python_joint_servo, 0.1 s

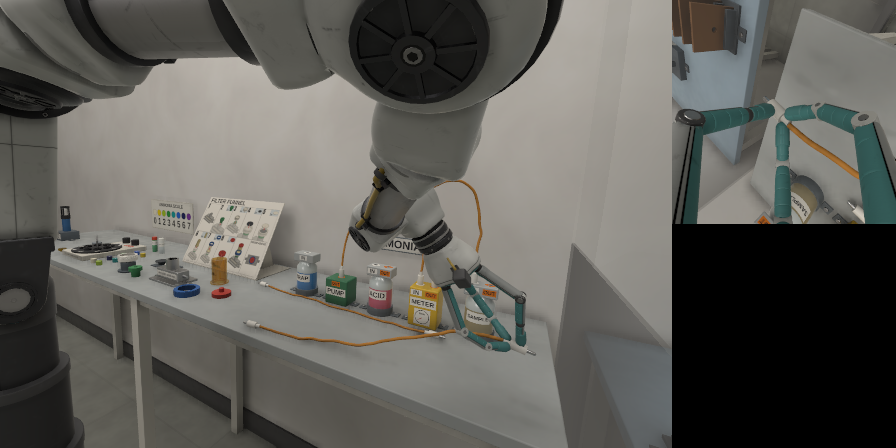R joints 80 80 -110 117 32 -73 -33, 526 -568 103, 37 -51 -78, 10 86 -51, 11, tips 0 -18 199, 9 3 196, -8 3 196. Torso joints 448. Base. Camera -37 -650 358, 77 62 -14, 63 -77 3
arm.servo_j([1.390, 1.397, -1.926, 2.046, 0.560, -1.279, -0.583])
arm.gripper.move(0.011)
arm.move_thumb(0.000, -0.018, 0.199)
arm.move_index(0.009, 0.003, 0.196)
arm.move_middle(-0.008, 0.003, 0.196)
torso.move(0.448)
base.move(0.000, 0.000, 0.000)

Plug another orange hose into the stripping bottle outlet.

arm.servo_j([1.431, 1.448, -1.844, 2.047, 0.680, -1.167, -0.483])
arm.gripper.move(0.000)
arm.move_index(-0.001, 0.002, 0.193)
arm.move_middle(0.001, 0.002, 0.193)
